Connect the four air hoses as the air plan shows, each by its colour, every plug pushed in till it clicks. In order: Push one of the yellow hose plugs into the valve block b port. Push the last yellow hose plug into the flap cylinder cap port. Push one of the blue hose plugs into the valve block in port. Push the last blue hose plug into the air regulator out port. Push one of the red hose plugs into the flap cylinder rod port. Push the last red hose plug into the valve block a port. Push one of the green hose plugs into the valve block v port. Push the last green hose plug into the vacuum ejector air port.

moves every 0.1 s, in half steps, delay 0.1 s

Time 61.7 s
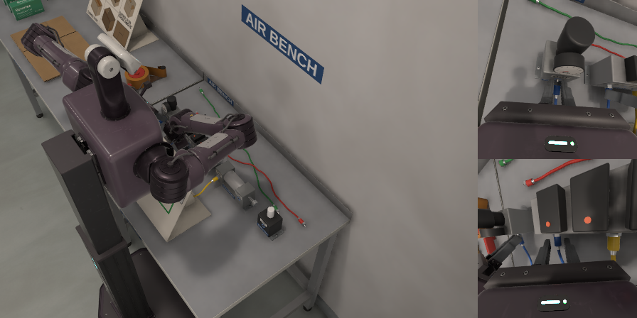C551 R440864575493583555552550430027e502769499 L424863602558579521558479421014e334750586

hold
L506494505
hold
L507492504
L506488505
hold
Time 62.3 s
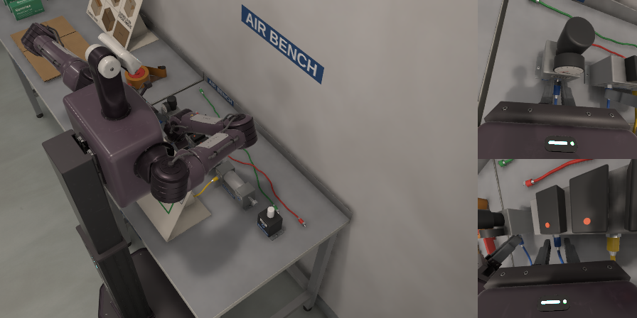C551 R441864575493583555552550430027e502769499 L424863602557579521558479421014e334750586

L507486504
L510484504
L510484504
hold
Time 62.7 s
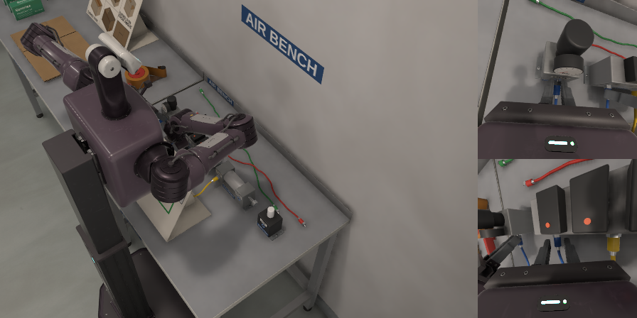C551 R441864575493583555552550430027e502769499 L424862603557580521558479421014e334750585

L510494501
hold
L510496501503500497500
hold
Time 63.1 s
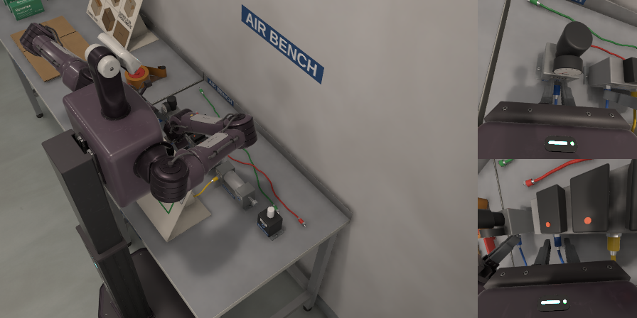C551 R440864575493583555552550430027e502769499 L424862603557579522558479422014e334750585

L509498502504500498500
hold
L511496499
L511498496
